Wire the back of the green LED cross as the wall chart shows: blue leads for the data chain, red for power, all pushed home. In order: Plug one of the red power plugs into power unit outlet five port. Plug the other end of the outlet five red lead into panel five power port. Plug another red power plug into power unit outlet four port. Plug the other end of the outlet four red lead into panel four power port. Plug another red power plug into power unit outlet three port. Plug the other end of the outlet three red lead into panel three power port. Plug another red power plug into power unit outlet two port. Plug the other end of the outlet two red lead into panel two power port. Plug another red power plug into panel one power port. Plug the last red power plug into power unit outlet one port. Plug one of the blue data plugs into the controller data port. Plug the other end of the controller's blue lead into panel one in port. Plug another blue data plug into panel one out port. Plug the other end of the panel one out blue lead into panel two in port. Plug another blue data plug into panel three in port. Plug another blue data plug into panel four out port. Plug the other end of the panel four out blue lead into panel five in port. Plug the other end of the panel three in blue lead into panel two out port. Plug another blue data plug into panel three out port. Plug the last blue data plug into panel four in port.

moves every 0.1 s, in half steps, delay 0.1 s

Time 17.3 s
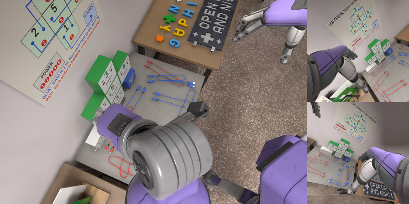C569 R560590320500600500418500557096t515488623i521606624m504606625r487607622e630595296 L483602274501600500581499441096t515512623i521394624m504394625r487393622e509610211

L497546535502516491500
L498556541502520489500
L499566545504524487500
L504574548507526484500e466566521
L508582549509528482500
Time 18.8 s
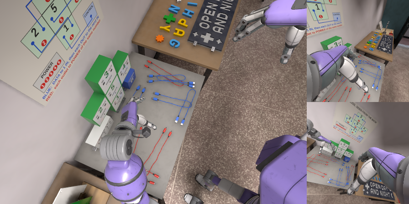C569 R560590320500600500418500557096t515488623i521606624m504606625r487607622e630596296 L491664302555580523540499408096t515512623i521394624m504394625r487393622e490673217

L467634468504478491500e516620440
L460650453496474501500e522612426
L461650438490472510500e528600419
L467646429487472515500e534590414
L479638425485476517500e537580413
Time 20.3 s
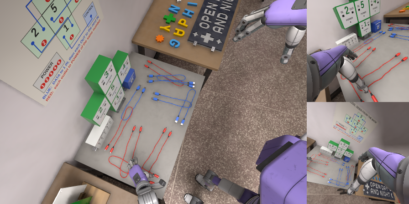C569 R561590320500600500418500557096t515488623i521606624m504606625r487607622e630596296 L484744255518595524574503433096t515512623i521394624m504394625r487393622e515725161

L509512482497500505500
L506506489
L501502496498500500500
hold
hold
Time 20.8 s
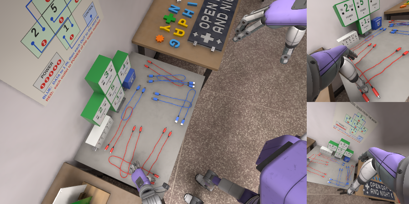C569 R561590320500600500418500557096t515488623i521606624m504606625r487607622e630596296 L485746252515596522575503434096t515512623i521394624m504394625r487393622e518725157

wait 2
R503506505498502500500
R509518513494506499500
R517534521487510496500
R522548528481514496500e522518518
R525564534474518495500e527524521
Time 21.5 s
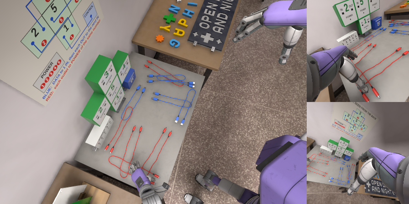C569 R562593322501600496420504560096t515488623i521606624m504606625r487607622e632597298 L486746252515596522575503434096t515512623i521394624m504394625r487393622e518725157

R529578535470520492500e532532528
R534598536464522491500e536542536
R537614533459524488500e541552541
R538628527454526487500e541562543
R536634515450524486500e541568543 L500500500
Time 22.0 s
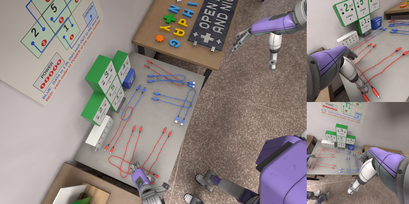C569 R571616330505594466434529569096t515488623i521606624m504606625r487607622e641607306 L486746252515596522575503434096t515512623i521394624m504394625r487393622e518726157

R532642506450522486500e541580543
R526638499453518489500e537588542
R517636494456514495500e533598540
R503624495464510501500e526606538
R485614499473508509500
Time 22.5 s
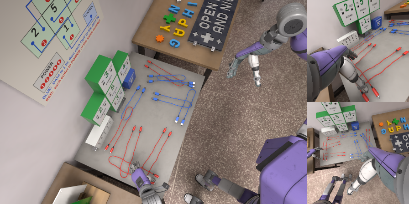C569 R578651329503570428451564560096t515488623i521606624m504606625r487607622e651629318 L486746252515596522575503434096t515512623i521394624m504394625r487393622e518726157

R471600506483504518500
R454594513491502526500
R436584517496504531500e482624522
R419582512498502533500e465624519
R403582503499502535500e452624514
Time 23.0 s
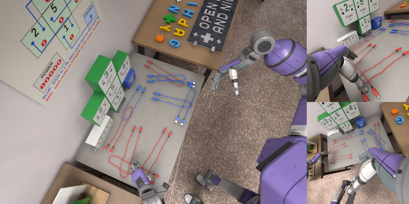C569 R568677331489557419441563552096t515488623i521606624m504606625r487607622e652660325 L486746252515596522575503434096t515512623i521394624m504394625r487393622e518726157

R388584490500500533500e440622506
R383588477504498528500e429612500
R376592464509496523500e419604492
R379600455516494517500e415598483
R390604451522494510500e415590474
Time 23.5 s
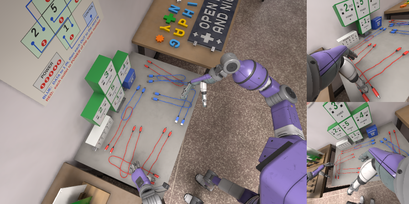C569 R539700327477554419426544551096t515488623i521606624m504606625r487607622e634691327 L486746252515596522575503434096t515512623i521394624m504394625r487393622e518726157

R405606452527494503500e420580467
R420602455530496496500e427568464
R432592459533496493500e435558460
R443584462533496493500e443552459
R452572467531496494500e449544457
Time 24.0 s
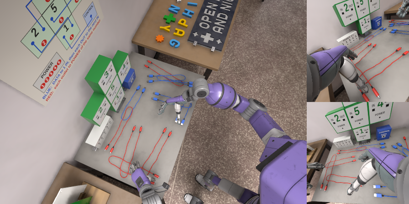C569 R515726315480570432422531554096t515488623i521606624m504606625r487607622e613710318 L485746252515596522575503434096t515512623i521394624m504394625r487393622e518726157

R460562471529498492500e453538460
R464550473529500492500e458532462
R468540474525500495500e462526465
R472530475522498496500e467520468
R475524478520498496500e472518471
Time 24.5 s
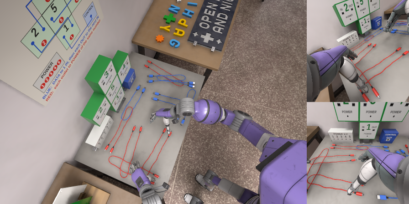C569 R504742307486586452422521559096t515488623i521606624m504606625r487607622e601720308 L485746252515596522575503434096t515512623i521394624m504394625r487393622e518726157

R478518482516498497500e474514475
R483510485514500499500e482510479
R487506488510500500500e487508484
R494506491506500499500e492506489
R498504498e497502495
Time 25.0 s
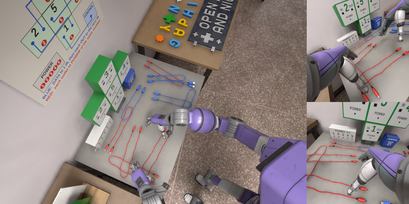C569 R499746303488592464422514560096t515488623i521606624m504606625r487607622e595723302 L485746252515596522575503434096t515512623i521394624m504394625r487393622e518726157

hold
R500500500
hold
hold
B501499501
B502495507
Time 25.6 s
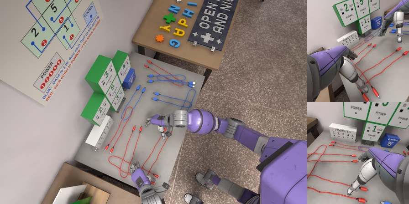C569 R498747303489593465422514561096t515488623i521606624m504606625r487607622e594724301 L486746252515596522575503434096t515512623i521394624m504394625r487393622e518725157

B505490515
B509484523
B512478530
B515474537
B517470543
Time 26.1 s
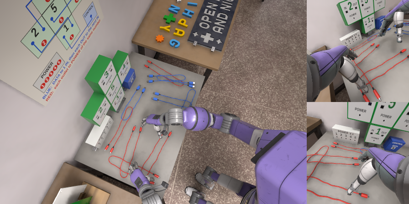C569 R492747303492593464417514554096t515488623i521606624m504606625r487607622e589724308 L483746251514596523580503439096t515512623i521394624m504394625r487393622e522725159

B519467546
B520465549
B521465551
B521465552
B521465551
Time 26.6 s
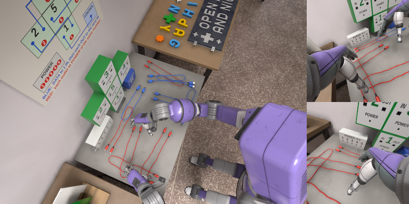C569 R478747304498593463409514539096t515488623i521606624m504606625r487607622e573724325 L479746251509596525589503454096t515512623i521394624m504394625r487393622e533725167

B519466548
B517469543
B515473539
B513478532
B510482526
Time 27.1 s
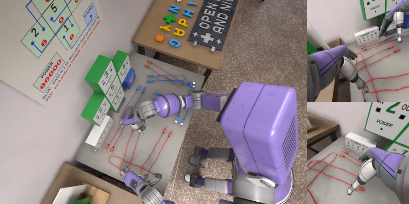C569 R465747303504593463404514524096t515488623i521606624m504606625r487607622e555724339 L474746251505596526595503469096t515512623i521394624m504394625r487393622e542725176

B507488517
B503494509
hold
hold
hold
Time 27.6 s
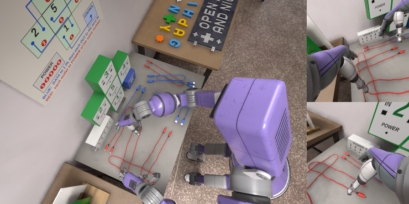C569 R462747301506593463403514519096t515488623i521606624m504606625r487607622e548724343 L473746250504596526596503474096t515512623i521394624m504394625r487393622e544725179

hold
hold
Lm500502500
Li498500500m500519499r500511501
Li496500500m500544485r500542494
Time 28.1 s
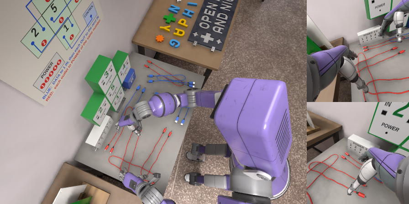C569 R462747301506593463403514520096t515488623i521606624m504606625r487607622e549724343 L473746250504596526596503474096t515512623i521394624m504395625r487393622e544725179

Li495500500m502555462r502564467
Lm502542456r503551448
Li498500500m502518469r502524455
Lr501503476
Lm500501494r500500492
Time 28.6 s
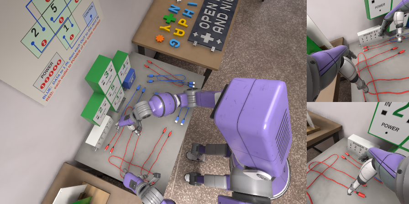C569 R462747301506593463403514520096t515488623i521606624m504606625r487607622e549724343 L473746250504596526596503474071t515512623i516395624m506456580r490460572e544725179

Lm500500495
Rm500498500 Lr500500498
Ri498500500m500481499r500489501
Ri496500500m500456485r500458494
Ri495500500m502445462r502436467
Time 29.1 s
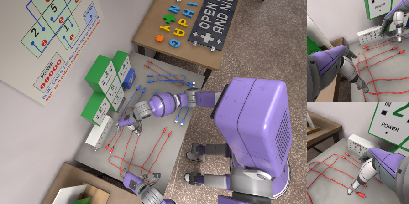C569 R462747301506593463403514520096t515488623i520606624m504594625r487600622e549724343 L473746250504596526596503474072t515512623i516394624m506456574r490460566e544725179

Rm502458456r503449447
Ri498500500m502482469r502477457
Rr501496479
Rm500499494r500499493
Ri500499500m500500495r500500495
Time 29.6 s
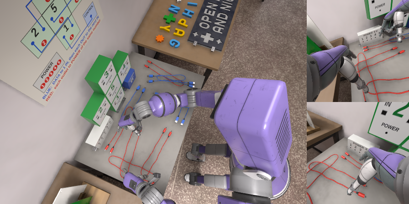C569 R462747301506593463403514520072t515488623i516605624m506544579r490539571e549724343 L473746250504596526596503474072t515512623i516394624m506456574r490460566e544725179

R489506488500506502500t500506501i500494501r500501496 L504502499498498500500t500494501i500505501
R471516469500514502500t500511501i500489501 L507502496496496503500t500489501i500511501
R455532448499520506500t500512501i500486498 L508506498493494504500t500489501i500511501
R444544436498526513500t500511499i499486492 L502508502489494504500t500490500i500512496
R437556439496526519500t500511494i500486485e480504453 L500508508488494502500t500490494i500514487
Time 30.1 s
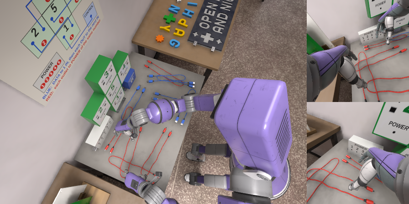C569 R455751294499593463405511530053t515499624i516591624m506544574r490540566e546725336 L474747249501597522597504477055t515501624i516406625m506456574r490460566e545726180

R432560455493520526500t500513485i501488485e480492480 L496506511490496502500t500488486i501514483
R439552480493512526500t500511484i501490491e485494487 L496504509t501488483i501510487
R454538493494506522500t500508488i501490497e493500485 Lt501491487i501510494
R471522500496502513500t501510495i501494500e498502490 Lt501489494i501510499
R488508500499500506500t502510498i501495500 Lt500490498i500505500
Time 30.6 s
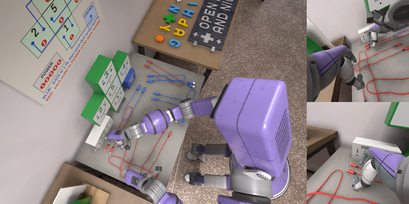C569 R439764286478589459409496541026t516517607i517571608m506544574r490540566e541724328 L473748251500599517598504479027t517484607i517427608m506456574r490460566e544727183

Rt501506500i500499500 Lt501490500i501505500
Rt500504498i501493497m500500498r500500499 Lt499500500i500503499
Rt499497500i500497500m500499500r501500500 Lt500506500i500501500
Rt500502500m500500501r500500501 Lt500501500i500501500
Rm500500501r500500501 Lt501497500
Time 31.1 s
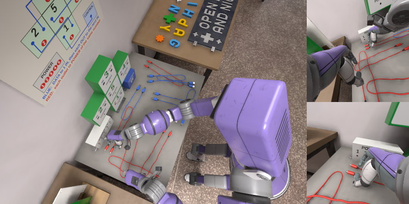C569 R438764286476588459409495541016t516524606i518566607m506543573r490540566e541725327 L473748251500599517598504478019t516479607i517433607m506456574r490460566e544727183

Rt501504500
Rt501505498i501493497m500500499r500500499 Lt500496500
Rt500501500i500500499m500500501 Lt500492497i501509497m500500498r500500498
Ri500501500m500500501 Lt500498500i500501500m501500500r500499500
R500502500t500499501m500500501 Lt501496498i501505498m500500499r500500499
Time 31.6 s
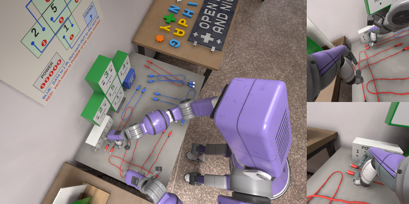C569 R438764286476588459409495541010t517529606i518564607m506543574r490540566e541725327 L473748251500599517598504478009t517470605i518437606m506456573r490460565e544727183

R499514496 Lt500502501i499496501m500500501r500500501
R496528491
R495536485498498500500 Lm500500501
R494538483
R499534486
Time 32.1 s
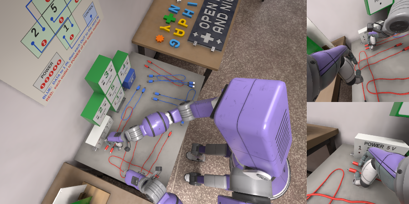C569 R438770284477588458409495541011t517528606i518566607m506543575r490540566e541725325 L473748251500599517598504479011t517471606i517434607m506457574r490460566e544727183

R502526489500500502500 Lt500501500
R508520490
R513518491
R511518492i500499501
hold
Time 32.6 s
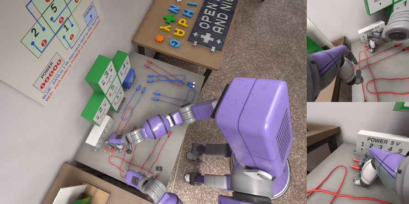C569 R438773281474587459409492541012t517528606i518567607m506543575r490540566e542726322 L474748251500599517598504478012t517472606i517434607m506457574r490460566e544727183

hold
hold
Ri499499502
Rt500502500
Rt500505500i500496501
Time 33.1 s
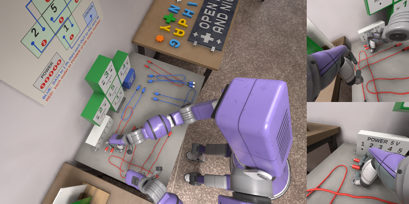C569 R439773281474587459409492541011t517528606i517566607m506543575r490540566e542727322 L474748251500599517598504478012t517472606i517434607m506457574r490460566e544727183

Ri500495500
hold
Rt500502500i500496500
Ri500497501
Rt500500501i501495500
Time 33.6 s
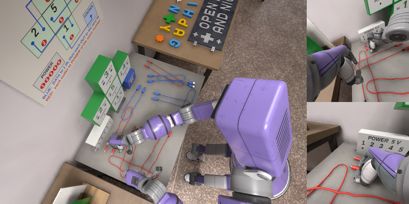C569 R439774281475587458409493541002t518534605i518560608m506543574r490540566e542727322 L474748251500599517598504479012t517472606i517434607m506457574r490460566e544727183

Rt499497501i500499499
Rt500501500i501497498m500500498r500500499
Rt500504499i501495497m500500497r500500497
Rt500505499i501493497m500500497
Rt500506499i501492497m500500497r500500497
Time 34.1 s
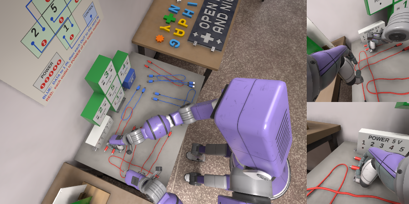C569 R439774281476588458409494540001t518535604i519558607m506543572r490540564e542726322 L474748251500599517598504479012t517472606i517434607m506457574r490460566e544727183

R500506500t500506499m500500497r500500497
R498498500502500498500m500500497
R494486501m500500497r500500497 L498502498
R490470502500500498500i501494497m500500497r500501497
R488460502499500496500t500504498i501496498m500500497
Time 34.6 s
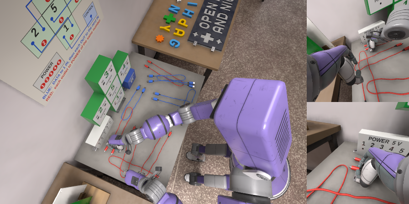C569 R438772281477588459409495540000t518535605i518557608m506543568r490540559e541726322 L473748251500599517598504479012t517472606i517434607m506457574r490460566e544727183

R491464504t500503499i500498499m500500497r500501498
R492476502m500501498r500501499 L498500500
R496488501 L498500500500498498500
hold
L500500500500500500500
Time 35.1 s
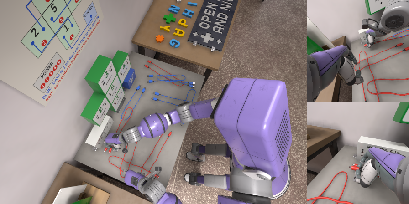C569 R436766281478588459409497540001t518535606i518558608m506544564r490542557e539724323 L473748251500599517598503479012t517472606i517434607m506457574r490460566e543727183

hold
R500500502
R507496505498510498500 L500500502
R518490511497524496500e515512495 L501500504498498500500
R528484517495540495500e524518489 L499500506
R535482523493552493500t501504498i501496498e523516493 L499500506498498500500
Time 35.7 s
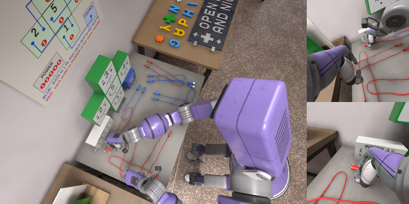C569 R438765282476588459412498548001t518535606i518558608m506544564r490542557e540725322 L473748251500599516598504479012t517472606i517434607m506457574r490460566e543728184

R540480525491558494500i501495498m500501499r500501499e518512496 L499500506498498498500
R538478527491558496500t501505497i501494497e512506498 L500498508496496499500
R538478527491560496500t501506497e510508488 L498498509
R538480527491560496500t501507497i501493496e502504489 L500500508498496500500
R534480528489558494500e495500487 L499500506498496500500
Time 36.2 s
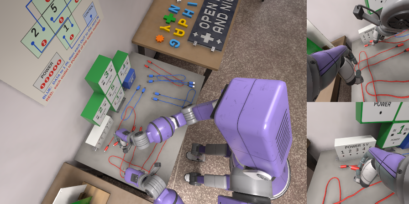C569 R447759290461586467446507584001t518535605i518558608m506545563r490543556e545728321 L473748253500599514598503482012t517472606i517434607m506457574r490460566e542728187

R527476531486556493500t501509496i502492496e494496479 L499500506498498500500
R519480535482556491500e492496473 L499502506498498500500
R516478540480556492500 L499502506498498500500
R516478540478554494500 L499502506498496500500
R514478540477552497500 L499502506498496500500
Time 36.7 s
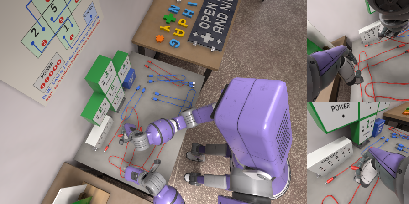C569 R454753299452585477495523597001t518535605i519558608m506545563r490543556e544728316 L473748254499599512599503484012t517472606i517434607m506457574r490460566e541729189

R510484539479550496500e487494488 L499502506498498500500
R503492536481544498500e483490506 L499500506498498500500
R490508533488532500500t501506497i500494497m500500499e484488513 L499500504
R477524527492518502500t501505498i500495498
R466538521t501503499i500496499
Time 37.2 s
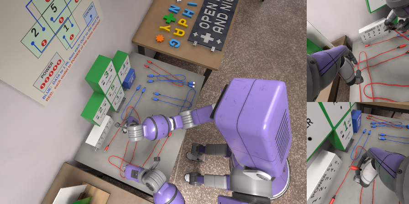C569 R455751309445582483533539586001t518535605i519558608m506545563r490543556e541726314 L472748256498599511599503487012t517472606i517434607m506457574r490460566e540729191

R459544519t500504498i500495498m500500501 L500502500
R456544517t501505497i501494497
R460542516t500506497i501493496
R468534513t501507497
R477524509t501508496i502492496m500500499
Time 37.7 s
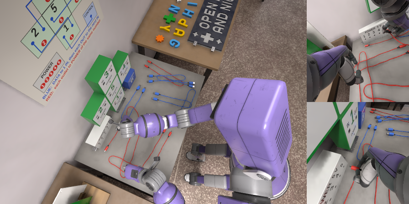C569 R445761314445582484536541584001t519535605i518558608m506545563r490543556e535722314 L472749256498599511599503487012t517472606i517434607m506457574r490460566e540729192

R489512504t501509496
Rt500508496i501493496
Rt500505498i500495498
Rt500503498i500496498
Rm500500501
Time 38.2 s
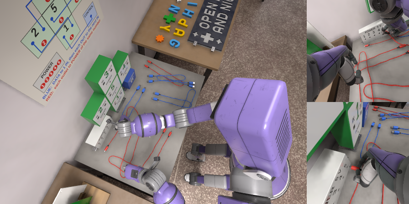C569 R442765315445582484535541584001t518535605i518558608m506545562r490543556e533720314 L472749256498599511599503487012t517472606i517434607m506457574r490460566e540729192

R495502497500502500500r500500501
R491502496500504502500e489490504
R487502498e486486509
R489502504500502500500e486486511
R493500504e489492506
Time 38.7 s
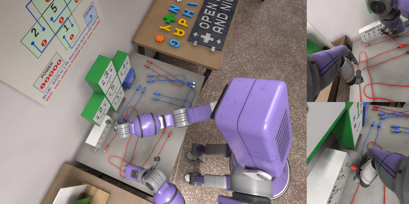C569 R440765315444581485536541584002t518535605i518558608m506545563r490543557e531719314 L472748256498599511599503487012t517472606i517434607m506457574r490460566e540729192

Rt501504499m500499501
Rt501505498i501495497
Rt501506498i501494497m500500499r500500499
Rt501508497i501493497m500501499
R496498503t502513493i503488493m500500501r500499500
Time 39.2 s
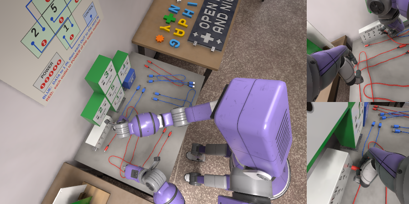C569 R439765315444581485537541583001t518535605i518558608m506544564r490543557e530718315 L472748256498599511599503487012t517472606i517434607m506457574r490460566e540729192

R495498503t503520488i504481488m500500501r500500501
R491498504500502500500i502480486
R484494501500504500500i498479485m500500499r500501499
R484496503500506498500t505519488e476476501 L500500500
R483496506500506498500i504480486e475472505
